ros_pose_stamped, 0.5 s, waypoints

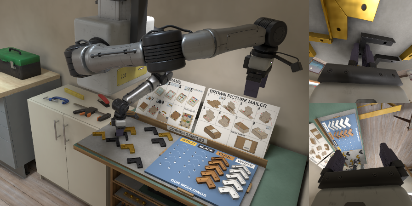R 584 -35 589, 0 0 -100, 0 -100 0, 94. L -136 205 27, -1 0 -100, 71 -71 0, 13. Base. Camera 732 -906 902, -46 78 -43, 84 53 7
right_pose: {position: {x: 0.5836, y: -0.0354, z: 0.5886}, orientation: {x: 1.000, y: 0.000, z: 0.000, w: 0.000}}
right_gripper: {position: 0.0940}
left_pose: {position: {x: -0.1358, y: 0.2052, z: 0.0272}, orientation: {x: -0.924, y: -0.382, z: 0.002, w: 0.001}}
left_gripper: {position: 0.0133}
base: {forward: 0.0000, left: 0.0000, turn_left: 0.000}

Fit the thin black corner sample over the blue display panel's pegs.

right_pose: {position: {x: 0.5836, y: -0.0354, z: 0.5885}, orientation: {x: 1.000, y: 0.000, z: 0.000, w: 0.000}}
left_pose: {position: {x: -0.1275, y: 0.2077, z: 0.0660}, orientation: {x: -0.924, y: -0.382, z: 0.002, w: 0.001}}
left_gripper: {position: 0.0002}
